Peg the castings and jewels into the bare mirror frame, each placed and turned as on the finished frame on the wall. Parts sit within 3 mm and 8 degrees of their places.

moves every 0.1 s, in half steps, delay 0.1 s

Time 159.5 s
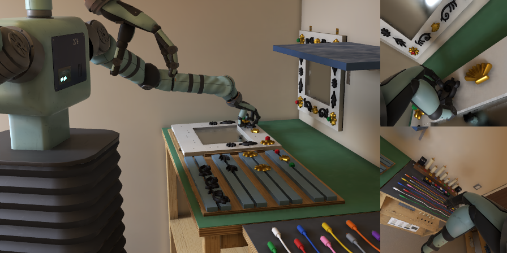C514 R480526448500600500598500479081t513490603i518589604m503590605e384483441 L554617703504600505410506456017t514481591i515442592m505462553e460560676

L498500500t500498499i500503499
L498498500t500501500i500499500
Lt500502500
Lt500503500i500498500
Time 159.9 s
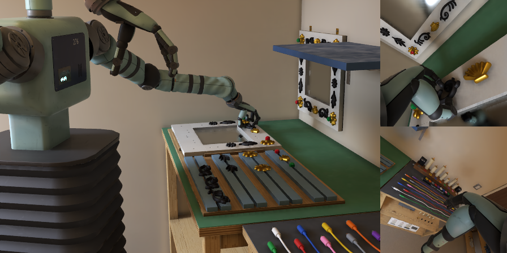C514 R480526448500600500598500479081t513490603i518589604m503590605e384483441 L554618703504600505410506456017t514481591i514441592m505462553e460561676

Lt500503500i500497500
hold
Lt499501500i499498500m500501504
hold
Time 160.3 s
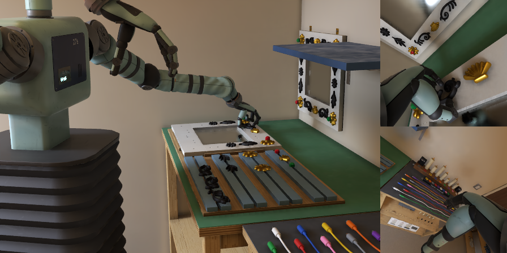C514 R480526448500600500598500479081t513490603i518589604m503590605e384483441 L554618703504600505410506456022t514485591i514438592m505462553e460561676

hold
L498480500
L495462493m500500501
L484454466500508500500m500500503
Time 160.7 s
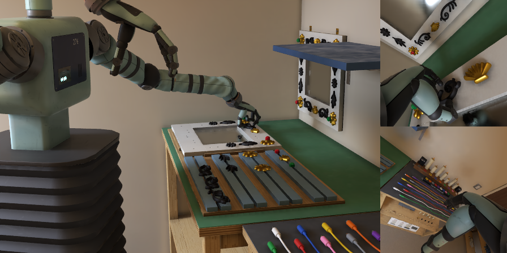C514 R480526448500600500598500479081t513490603i518589604m503590605e384483441 L554616703504600505410506456022t513485591i514437592m505463557e460560676

L472456435498516500500m500500504
L463470411498520502500t500499500
L458486396498522502500m500500502
L457494391498524502500
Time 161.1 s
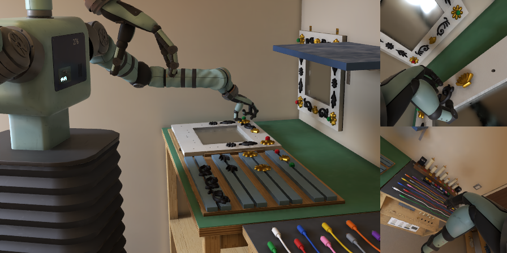C514 R480526448500600500598500479081t513490603i518589604m503590605e384483441 L548608688505600504406506467022t513485591i513437592m505463561e449560682

L457498389498524502500m500500501
L457498391498524502500
L457498391497526504500
L457498389497526504500
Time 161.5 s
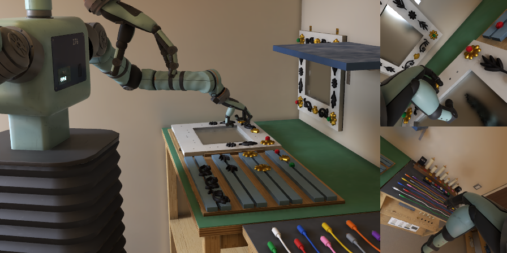C514 R480526448500600500598500479081t513490603i518589604m503590605e384484441 L538608664504600503401505484021t513484591i513437592m505464562e443563683

L457498389498524502500
L455498391498524502500
L457498391497526504500
L457498389497526504500
